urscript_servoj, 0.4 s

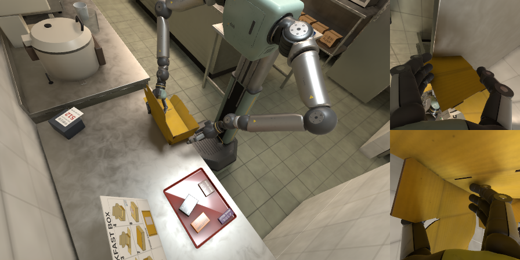R joints 56 43 -119 90 17 -9 -35, 529 -94 841, 52 61 -60, -82 54 -17, 56, tips 0 -38 145, 23 36 147, 0 36 146, -23 36 146. L joints 65 64 -121 118 4 -29 -61, 449 201 898, 52 -37 -77, 85 28 44, 90, tips 0 54 145, 23 -53 147, 0 -53 147, -23 -52 146. Torso joints 889. Base. Camera 868 598 1780, -42 -41 -81, -82 55 15
servoj([0.9851, 0.7449, -2.0774, 1.5688, 0.2944, -0.1512, -0.6191]) # right
rq_move(141) # right
set_thumb([0.000, -0.038, 0.145]) # right
set_index([0.023, 0.036, 0.147]) # right
set_middle([0.000, 0.036, 0.146]) # right
set_ring([-0.023, 0.036, 0.146]) # right
servoj([1.1298, 1.1165, -2.1205, 2.0530, 0.0631, -0.5043, -1.0636]) # left
rq_move(74) # left
set_thumb([0.000, 0.054, 0.145]) # left
set_index([0.023, -0.053, 0.147]) # left
set_middle([0.000, -0.053, 0.147]) # left
set_ring([-0.023, -0.052, 0.146]) # left
set_torso([0.889])
set_base([0.000, 0.000, 0.0000])

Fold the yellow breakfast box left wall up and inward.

servoj([0.9498, 0.7185, -2.0830, 1.5281, 0.3221, -0.1608, -0.6385]) # right
rq_move(147) # right
set_thumb([0.000, -0.035, 0.146]) # right
set_index([0.023, 0.057, 0.148]) # right
servoj([1.1408, 1.0778, -2.1532, 2.0980, 0.1084, -0.5517, -1.4497]) # left
rq_move(73) # left
set_ring([-0.023, -0.055, 0.146]) # left
set_torso([0.888])
set_base([0.000, 0.000, 0.0002])
